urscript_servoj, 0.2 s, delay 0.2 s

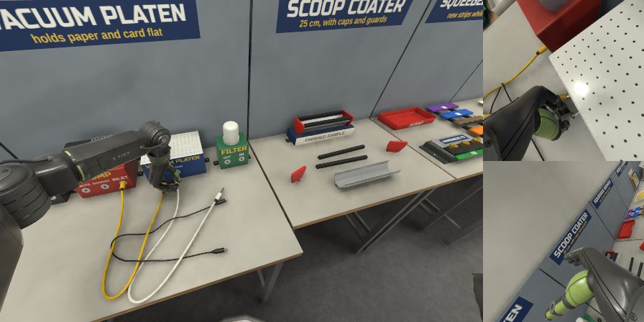R joints 111 52 -55 116 -128 92 -42, 498 -210 1430, 81 56 -19, 57 -82 -3, 96, tips 15 -12 123, 21 106 124, 4 106 125, -13 107 122, -28 104 102. L joints 82 26 -96 67 -99 83 -35, 587 168 864, 15 -48 -87, 18 -85 50, 8, tips 11 -37 123, 22 -60 126, 3 -61 127, -12 -52 122, -28 -55 109. Torso joints 428. Base. Camera 104 -11 1402, 71 -9 -69, -13 -99 0
servoj([1.9364, 0.8997, -0.9608, 2.0175, -2.2371, 1.6043, -0.7360]) # right
rq_move(0) # right
set_thumb([0.015, -0.012, 0.123]) # right
set_index([0.021, 0.106, 0.124]) # right
set_middle([0.004, 0.106, 0.125]) # right
set_ring([-0.013, 0.107, 0.122]) # right
set_little([-0.028, 0.104, 0.102]) # right
servoj([1.4351, 0.4612, -1.6779, 1.1651, -1.7267, 1.4418, -0.6025]) # left
rq_move(233) # left
set_thumb([0.011, -0.037, 0.123]) # left
set_index([0.022, -0.060, 0.126]) # left
set_middle([0.003, -0.061, 0.127]) # left
set_ring([-0.012, -0.052, 0.122]) # left
set_little([-0.028, -0.055, 0.109]) # left
set_torso([0.428])
set_base([0.000, 0.000, 0.0000])

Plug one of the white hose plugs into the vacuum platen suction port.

servoj([1.4380, 0.4586, -1.6761, 1.1647, -1.7262, 1.4440, -0.5994]) # left
rq_move(255) # left
set_thumb([0.018, -0.064, 0.112]) # left
set_index([0.020, -0.042, 0.119]) # left
set_middle([0.004, -0.050, 0.121]) # left
set_little([-0.028, -0.054, 0.109]) # left
